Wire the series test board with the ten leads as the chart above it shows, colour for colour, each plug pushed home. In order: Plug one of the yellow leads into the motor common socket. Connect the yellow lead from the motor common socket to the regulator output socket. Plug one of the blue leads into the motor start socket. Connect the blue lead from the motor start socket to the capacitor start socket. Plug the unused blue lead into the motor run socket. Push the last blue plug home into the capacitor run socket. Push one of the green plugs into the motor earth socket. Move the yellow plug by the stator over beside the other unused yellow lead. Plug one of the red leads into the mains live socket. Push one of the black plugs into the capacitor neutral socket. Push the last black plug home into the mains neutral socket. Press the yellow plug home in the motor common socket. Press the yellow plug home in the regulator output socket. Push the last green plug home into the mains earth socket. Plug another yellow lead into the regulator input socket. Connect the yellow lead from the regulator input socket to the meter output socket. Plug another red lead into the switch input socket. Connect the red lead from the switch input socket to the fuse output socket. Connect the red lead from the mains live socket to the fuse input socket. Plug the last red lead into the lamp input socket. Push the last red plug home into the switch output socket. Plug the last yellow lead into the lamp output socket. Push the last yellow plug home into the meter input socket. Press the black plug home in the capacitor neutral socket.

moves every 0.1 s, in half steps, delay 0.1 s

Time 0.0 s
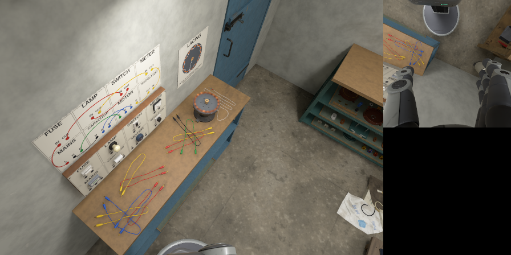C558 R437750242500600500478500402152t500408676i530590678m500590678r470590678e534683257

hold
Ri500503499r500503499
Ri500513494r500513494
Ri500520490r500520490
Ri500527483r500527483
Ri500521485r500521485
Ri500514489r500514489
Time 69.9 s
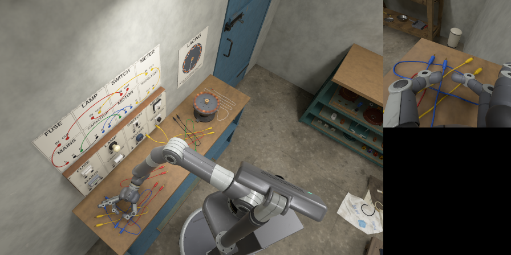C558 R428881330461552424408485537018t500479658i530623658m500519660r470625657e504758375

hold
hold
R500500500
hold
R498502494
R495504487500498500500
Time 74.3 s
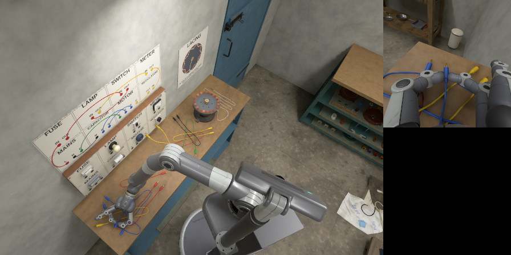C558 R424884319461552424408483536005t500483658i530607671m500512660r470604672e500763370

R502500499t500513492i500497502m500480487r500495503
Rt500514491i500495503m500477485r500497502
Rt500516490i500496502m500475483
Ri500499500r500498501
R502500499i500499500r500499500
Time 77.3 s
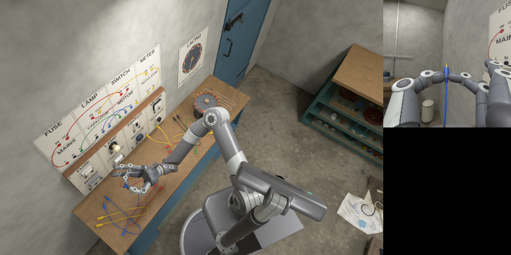C558 R448792345430458442436500577005t500484658i530595677m500512661r470595677e549744414

R502410499t500514491i500499500m500477485r500499500e532434479
R500410500t500512493m500479487e530432473
R500410500t500509495i500497501m500485491r500497501e531436471
R500416500t500507496m500487493
R502424499i500499500r500499500
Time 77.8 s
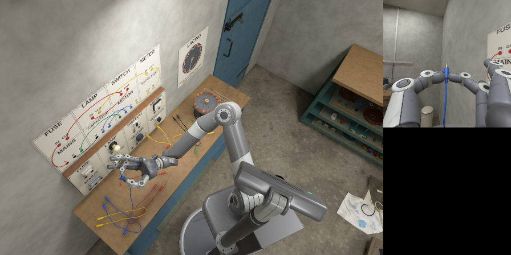C558 R448767345430457443437500577005t500484658i530593677m500512661r470593677e559726408

R500430500i500501499r500501499
R500436500i500502499r500502499
R500438500r500502499
R500438500e523464472
R501438502e522464468
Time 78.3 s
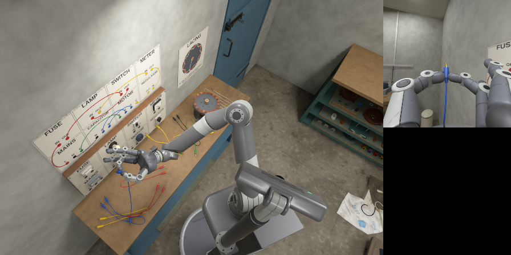C558 R448748345430457443437500577005t500484658i530593676m500512661r470593677e568713400

R502438499e524466469
R500440500e524468469
R500440500e522470468
R500438500t500508495i500501500m500486492r500501500e522472468
R501438502t500510494m500484490e522474468
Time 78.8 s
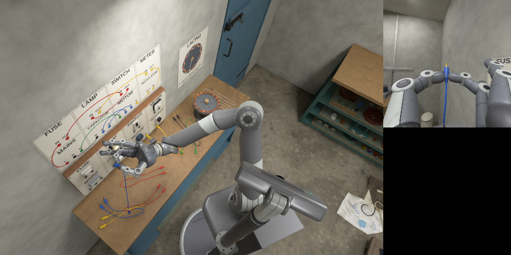C558 R448731345430457443437500577005t500484658i530594676m500512661r470594676e575703391

R503444501t500511493m500482488e521478470
R502452499t500513492m500479486e516482474
R499466498t500514491m500477484e510488481
R500480500t500516490m500475482e505494490
R501490502
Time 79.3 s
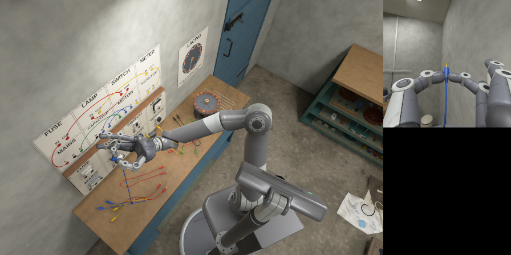C558 R448719345430457443437500577005t500484658i530595676m500512661r470595676e581697383

R501494502
hold
hold
hold
hold
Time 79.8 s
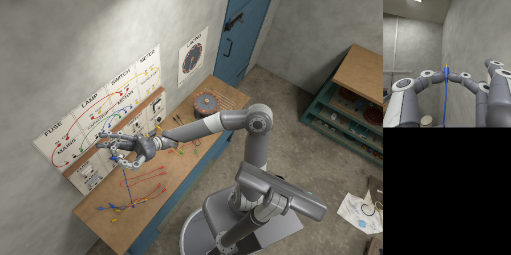C558 R448717345430457443437500578005t500484658i530595676m500512661r470595676e581696382

hold
hold
hold
hold
R500500500
